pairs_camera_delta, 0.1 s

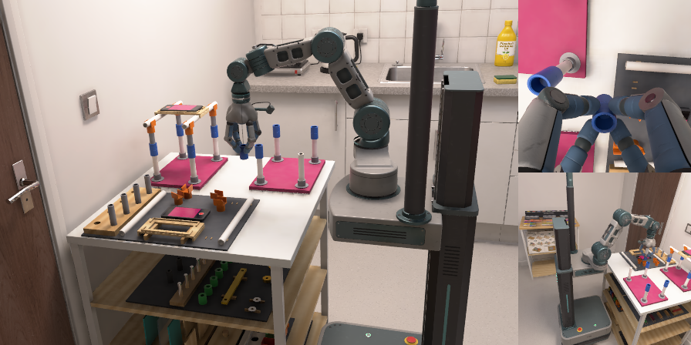R -53 -84 1792, 3 92 39, -84 24 -49, 21, tips 0 -21 156, 20 0 156, 0 20 156, -20 0 156. Base. Camera 1578, -6 -92 -38

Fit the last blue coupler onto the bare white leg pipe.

position x=+54 y=-16 z=+1 rotation rx=-0.2 ry=+0.1 rz=-0.4 grip=-14 thumb thumb_x=+0 thumb_y=+15 thumb_z=-7 index index_x=-26 index_y=+0 index_z=-15 middle middle_x=+0 middle_y=-25 middle_z=-15 ring ring_x=+25 ring_y=+0 ring_z=-14 | base forward=+0 left=+0 turn_left=+0.0
